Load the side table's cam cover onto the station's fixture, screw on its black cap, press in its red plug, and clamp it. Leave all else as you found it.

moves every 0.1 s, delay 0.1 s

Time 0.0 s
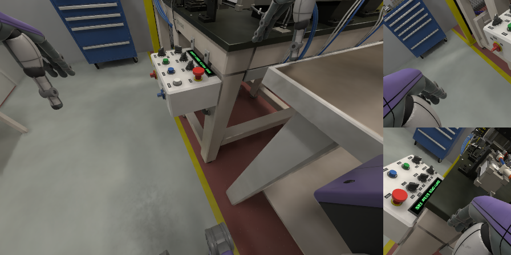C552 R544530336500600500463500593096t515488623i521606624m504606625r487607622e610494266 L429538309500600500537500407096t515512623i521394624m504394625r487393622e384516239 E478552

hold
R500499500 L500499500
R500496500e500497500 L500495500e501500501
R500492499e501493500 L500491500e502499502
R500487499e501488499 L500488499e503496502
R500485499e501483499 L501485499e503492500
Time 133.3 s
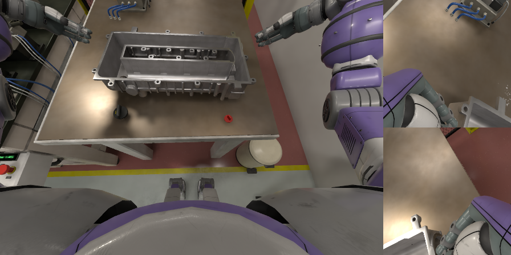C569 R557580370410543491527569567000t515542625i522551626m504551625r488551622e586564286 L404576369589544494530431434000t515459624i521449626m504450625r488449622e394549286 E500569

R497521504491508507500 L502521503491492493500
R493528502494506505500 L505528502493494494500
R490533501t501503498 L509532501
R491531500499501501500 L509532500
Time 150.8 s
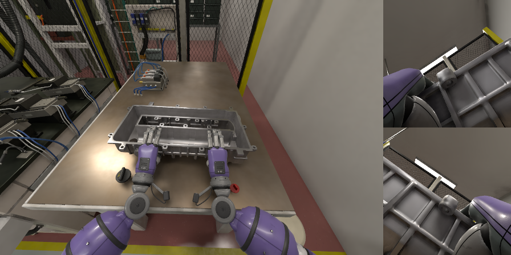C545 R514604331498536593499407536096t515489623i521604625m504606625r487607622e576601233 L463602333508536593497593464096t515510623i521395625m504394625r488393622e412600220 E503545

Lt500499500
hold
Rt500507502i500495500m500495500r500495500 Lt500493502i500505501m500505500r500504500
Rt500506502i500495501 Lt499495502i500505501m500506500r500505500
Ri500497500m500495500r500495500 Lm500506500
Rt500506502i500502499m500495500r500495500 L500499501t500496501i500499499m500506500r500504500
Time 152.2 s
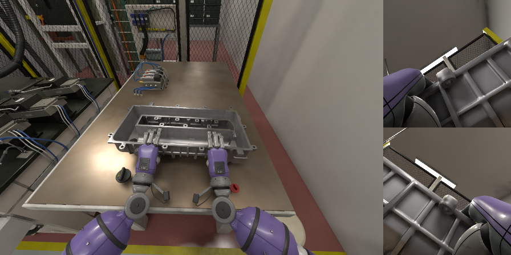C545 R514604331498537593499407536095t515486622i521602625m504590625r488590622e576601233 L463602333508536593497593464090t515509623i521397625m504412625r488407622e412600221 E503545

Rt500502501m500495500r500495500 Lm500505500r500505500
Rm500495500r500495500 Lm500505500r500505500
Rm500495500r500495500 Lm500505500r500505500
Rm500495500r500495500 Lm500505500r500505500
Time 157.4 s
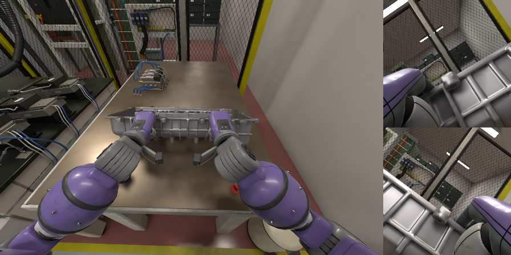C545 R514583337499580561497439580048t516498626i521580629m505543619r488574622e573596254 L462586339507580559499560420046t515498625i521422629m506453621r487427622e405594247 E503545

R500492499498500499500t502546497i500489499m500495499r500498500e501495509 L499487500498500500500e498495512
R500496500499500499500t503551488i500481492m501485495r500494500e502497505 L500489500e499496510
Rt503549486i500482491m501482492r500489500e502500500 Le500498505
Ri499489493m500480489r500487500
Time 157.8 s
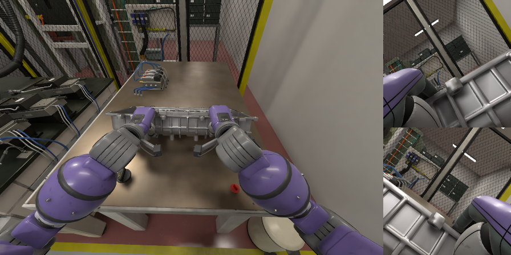C545 R514581338498584554497446584039t517505627i521571629m507547623r488571622e572594260 L462583339507583555499555417044t514497626i521424629m506453621r487427622e405592252 E503545

Rt503546487i500505500m502476484 L501492499501499500500
Rt502542488i500508503m503477484 Lt505450483i500511496m500516495r501507499
Rt502542487i500499500m501488493 Lt505446478i500525488m500522491
R502493500 L499496500i500521489m501524488r500506499
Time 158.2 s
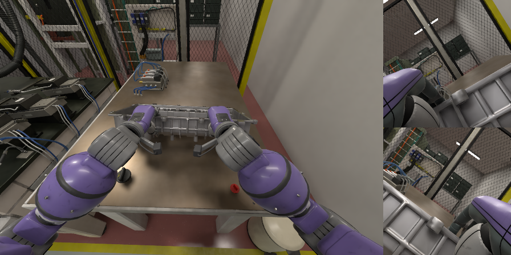C545 R513582337498585553495447585028t517513625i520565624m504545623r488559622e572594260 L463582339508584554499554416031t514485626i520430628m506448624r488429621e405592253 E503545

R501496500503501500500t502540483i500482493m501487492r500497500 L498497501502499500500t506455479i500510494m501515492r500505499
R501494503501501500500t502537483m501487491r500491500 L499497503500499500500t505468484i500505498m502520486r500504499
R501493505498501500500m501485490r500489500 L500496504498499500500m503522486r500504499
R502492506497501500500i500495499 L500495504497499500500t505470485i499508497m502523485r500503500
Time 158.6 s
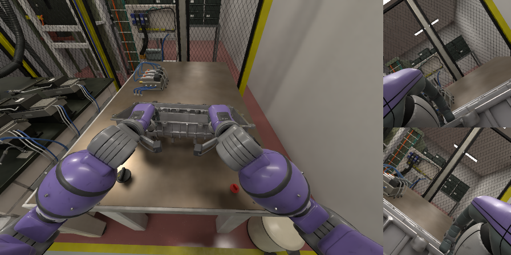C545 R513580338498584554496446584005t518529622i520553620m504547626r488555622e571594261 L462580340508584554499555416004t514464621i521442621m504449628r488437620e405592255 E503545

R502491507496500500500i500496499m502484489 L500493505495499500500
R502490507495500500500t503536482r501492496 L500491506494499500500
R502488508494501500500 L500490506493499500500m502523484r500503500
R502486508492501500500i500495498r502493496 L500488505493499500500
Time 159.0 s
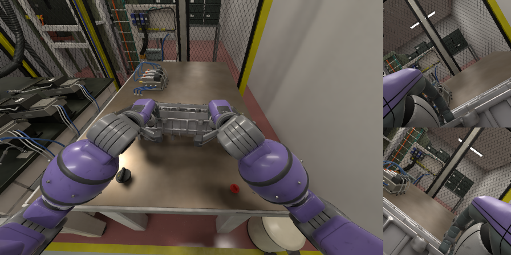C545 R513578340498587549495451587005t518530622i521552620m504546625r487548622e570592265 L463578342507587548499549413003t514464621i520442621m504450627r488439620e407590261 E503545

R502485508491500500500 L500487505492499500500
R502484507491500500500 L500486504491499500500m502524483r500504499
R502483505491500500500r501494497 L500486502491499500500
R501483504491501500500m502487491r501493496 L499486501491499501500t505470485i500510496r500504499
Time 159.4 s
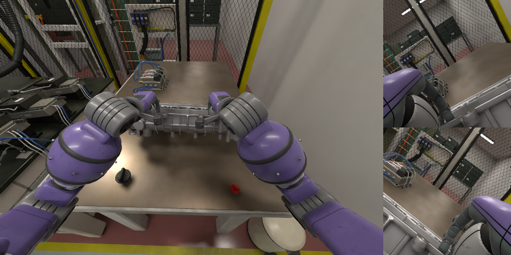C545 R514575343497593538495462592005t518530623i521552620m504546625r488548622e566587272 L463575344507592538500538407003t515464621i520442622m504450627r488440621e411587270 E503545

R501484503492501500500 L499486501492499501500
R501485503493501500500m502486491e495487515 L499487501493499500500
R501487503494500500500e497488513 L500489501494499500500m503525482r501505498
R501487502495501500500e497490512 L500490501495499500500
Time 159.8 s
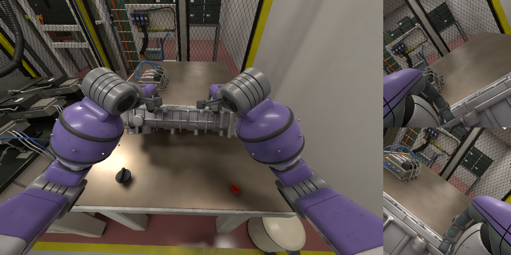C545 R514571346497596527495473596005t518530622i521553620m504547626r487548622e563582279 L463571346506596527500527404002t515463621i520442622m504450627r487441621e414582278 E503545

R501489501496501500500i499494497e496492509 L500492501496499501500
R500489501497501500500e497493507 L499491500
Re498495505 L499493498499499500500
Lt504471485m503525481
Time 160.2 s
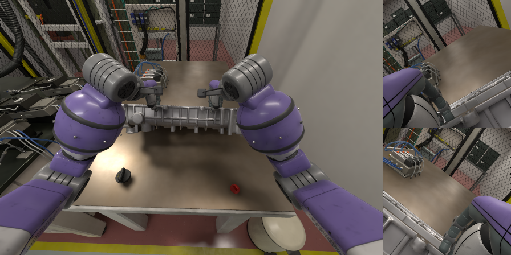C545 R514569347496598521494479598005t518530622i520553620m504548626r486549622e562579282 L463569347506598521500521402002t515463621i520443622m503450627r488442620e416579282 E503545

L499495497
hold
hold
R501494499499501500500 L500495499
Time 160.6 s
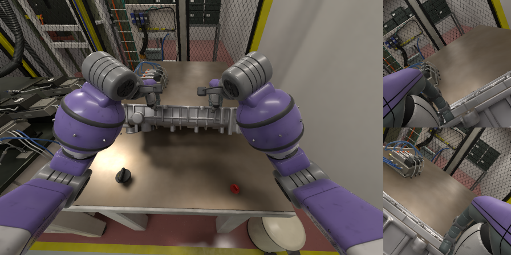C545 R514569347496598521494479598005t518530622i520553620m504548626r486549622e562579282 L463569347506598520500520402002t515464621i520443622m504450627r488442620e416579282 E503545

R501495501498501500500 L500495501499499500500t503471486i500509497m503526480
R501495503 L499496503
R500495505497501499500 L499497505498499501500
R500495507496501499500m502486491 L499497508497499501500
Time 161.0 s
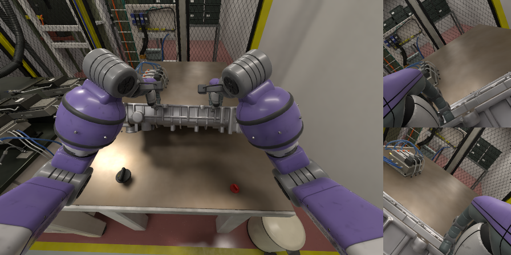C545 R514568348496598519494480598005t518530622i520553620m504547626r487549622e561578284 L463568348507598519501519402002t515464622i520443622m504450627r488442620e417578284 E503545

R501494510496501500500r502493497 L500497511496499501500
R501494513495501500500e500488510 L500496512495499501500
R501492515494501500500e502482513 L500495514495500501500
R501490515493501500500e502479514 L500493515494500500500
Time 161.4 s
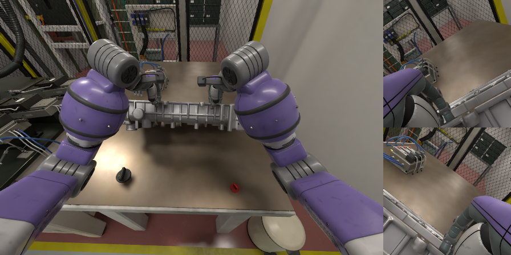C545 R514568352496599514494486599005t518530622i520552620m504547626r487549622e560575287 L463567352506599513501513401002t515464622i520444622m504451627r488443620e420575288 E503545

R501490515493501500500r502492496e500479513 L500492516494499500500i500507497m503526479
R501490515493501500500e501477513 L500493516494499501500
R501491517492501500500e500476512 L500494516493499501500
R501492518492501500500e497477511 L500495517493499500500
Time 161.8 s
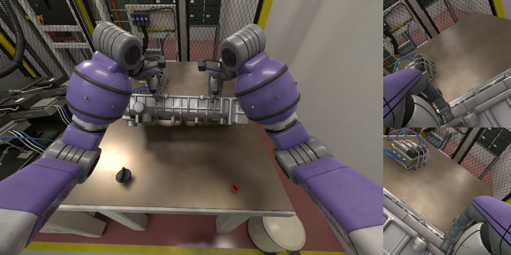C545 R514565358496600505494495600004t518531622i520553620m504547626r487548622e560566292 L464564358505600504501504400002t514464622i521444622m504451626r488443620e423569294 E503545

R501493518493501499500m502487492e497477510 L500496518493499500500
R500495517493501499500t503534483i500493497e498478509 L500499518493500501500
R501496517493501500500e497479508 L500500517494500501500
R501498517494501500500t503533484e496481507 L499502516495499501500
